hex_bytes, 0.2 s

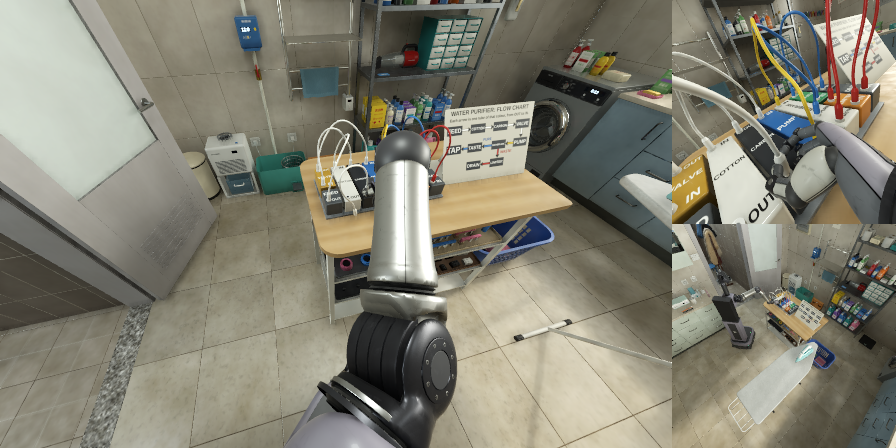R 109 526 652, -64 42 64, 73 9 68, 4, tips 14 26 91, 17 47 91, 6 38 53, -8 36 47. Base. Head -55 48. Camera 1384, 0 74 67, 100 0 0

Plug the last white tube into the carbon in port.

7E68078227CB80A791FFF81C8B975883077675D8007F3809800800800800800800800800
